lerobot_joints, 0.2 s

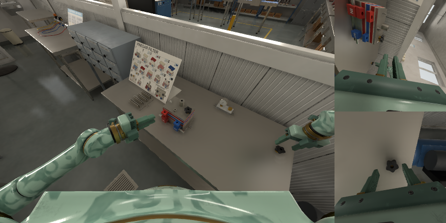R joints 95 88 -123 89 -108 68 6, 321 -578 65, -1 0 -100, -41 -91 0, 60. L joints 6 46 -36 135 -147 25 -93, 374 63 212, 56 -81 -18, 18 -9 98, 13. Torso joints 412. Base. Head 0 52. Camera 117 0 592, 61 0 -79, 0 -100 0
{"right_j1.pos": 95.2, "right_j2.pos": 88.4, "right_j3.pos": -123.4, "right_j4.pos": 89.4, "right_j5.pos": -108.1, "right_j6.pos": 68.2, "right_j7.pos": 6.2, "right_grip.pos": 55, "left_j1.pos": 6.1, "left_j2.pos": 46.3, "left_j3.pos": -36.4, "left_j4.pos": 134.6, "left_j5.pos": -146.8, "left_j6.pos": 25.5, "left_j7.pos": -92.5, "left_grip.pos": 12, "t1.pos": 411.6, "forward.pos": 0.0, "left.pos": 0.0, "turn_left.pos": 0.0, "pan.pos": -0.1, "tilt.pos": 52.1}

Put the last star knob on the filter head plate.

{"right_j1.pos": 91.3, "right_j2.pos": 86.7, "right_j3.pos": -125.1, "right_j4.pos": 87.7, "right_j5.pos": -104.7, "right_j6.pos": 61.2, "right_j7.pos": 12.6, "right_grip.pos": 55, "left_j1.pos": 6.2, "left_j2.pos": 46.3, "left_j3.pos": -36.4, "left_j4.pos": 134.6, "left_j5.pos": -146.7, "left_j6.pos": 25.5, "left_j7.pos": -92.5, "left_grip.pos": 12, "t1.pos": 411.6, "forward.pos": 0.0, "left.pos": 0.0, "turn_left.pos": 0.0, "pan.pos": 0.0, "tilt.pos": 52.1}
